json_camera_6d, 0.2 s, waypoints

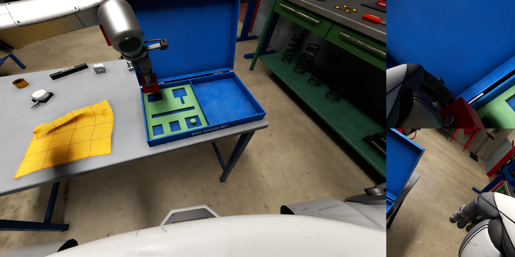R 425 -295 277, 0 59 81, -14 -80 58, 104, tips 9 -10 133, 25 112 135, 7 113 135, -11 113 131. L -170 -190 556, 0 59 81, 27 78 -57, 43, tips 14 -21 134, 25 -80 135, 6 -80 136, -11 -47 60. Base. Head -8 54. Camera 1270, 0 -59 -81
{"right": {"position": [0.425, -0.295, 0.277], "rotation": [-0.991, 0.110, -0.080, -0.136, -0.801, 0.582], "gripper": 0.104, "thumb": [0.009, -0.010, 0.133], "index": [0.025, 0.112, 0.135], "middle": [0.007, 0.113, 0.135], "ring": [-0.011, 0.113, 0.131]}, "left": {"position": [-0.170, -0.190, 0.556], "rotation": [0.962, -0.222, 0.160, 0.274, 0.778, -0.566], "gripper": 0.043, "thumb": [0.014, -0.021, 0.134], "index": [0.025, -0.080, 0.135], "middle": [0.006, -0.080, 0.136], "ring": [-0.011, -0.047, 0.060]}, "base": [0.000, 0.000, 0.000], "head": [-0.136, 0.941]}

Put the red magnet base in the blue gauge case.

{"right": {"position": [0.424, -0.295, 0.275], "rotation": [-0.991, 0.110, -0.079, -0.136, -0.803, 0.581], "gripper": 0.104, "thumb": [0.009, -0.010, 0.133], "index": [0.025, 0.112, 0.135], "middle": [0.007, 0.113, 0.135], "ring": [-0.011, 0.113, 0.131]}, "left": {"position": [-0.169, -0.181, 0.569], "rotation": [0.966, -0.211, 0.148, 0.257, 0.783, -0.566], "gripper": 0.028, "thumb": [0.017, -0.057, 0.122], "index": [0.024, -0.060, 0.130], "middle": [0.006, -0.061, 0.128], "ring": [-0.011, -0.045, 0.061]}, "base": [0.000, 0.000, -0.001], "head": [-0.138, 0.939]}
